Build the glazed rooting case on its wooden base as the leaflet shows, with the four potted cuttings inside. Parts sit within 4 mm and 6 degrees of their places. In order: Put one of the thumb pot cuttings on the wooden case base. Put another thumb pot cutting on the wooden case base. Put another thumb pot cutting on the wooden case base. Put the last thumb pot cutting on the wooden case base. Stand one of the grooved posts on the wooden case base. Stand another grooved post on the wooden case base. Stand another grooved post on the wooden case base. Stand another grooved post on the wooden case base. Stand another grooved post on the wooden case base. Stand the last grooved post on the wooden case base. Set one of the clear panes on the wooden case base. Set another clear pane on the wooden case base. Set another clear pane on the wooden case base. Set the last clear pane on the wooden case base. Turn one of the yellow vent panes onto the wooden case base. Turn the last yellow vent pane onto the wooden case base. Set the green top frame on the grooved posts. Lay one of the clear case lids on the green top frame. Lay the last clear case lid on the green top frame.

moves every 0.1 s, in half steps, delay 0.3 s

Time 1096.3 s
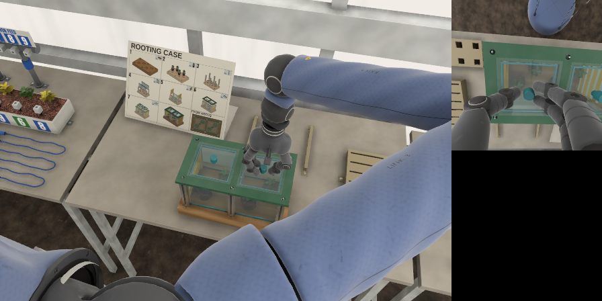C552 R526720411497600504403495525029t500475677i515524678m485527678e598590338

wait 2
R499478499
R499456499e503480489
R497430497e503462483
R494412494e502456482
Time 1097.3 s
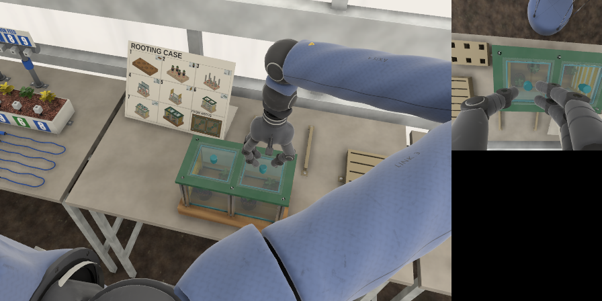C552 R526704410497600505403496525030t500473677i515525679m485526678e599580334

R492460483e492472500
R495472489496500498500e493472498
Re494482500
hold
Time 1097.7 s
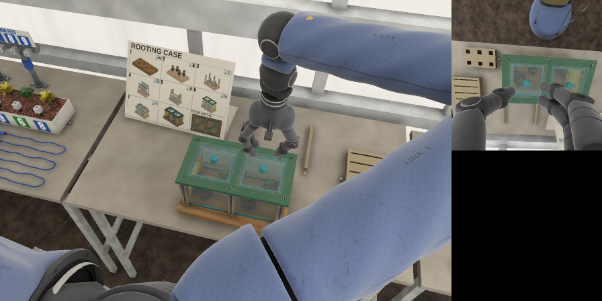C552 R525690406499600501403499525053t500461677i515537679m485537678e597572333

hold
hold
hold
R496496498
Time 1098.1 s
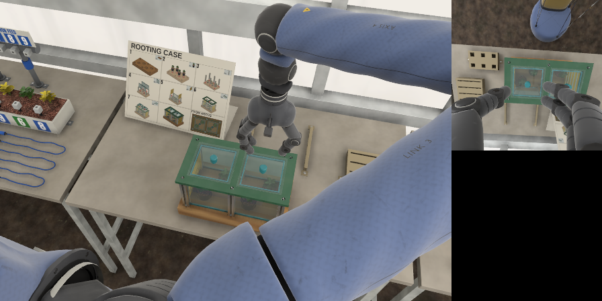C552 R525688405500600500403500525060t500458677i515541679m485540678e596569333

hold
hold
hold
hold
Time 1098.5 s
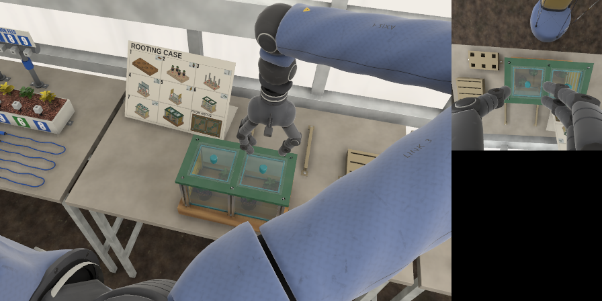C552 R525688405500600500403500525060t500458677i515541679m485540678e596569333

hold
hold
hold
hold
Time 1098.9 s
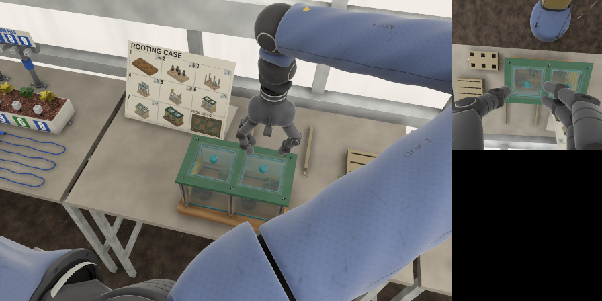C552 R524688405500600500403500525060t500458677i515541679m485540678e596569333

done
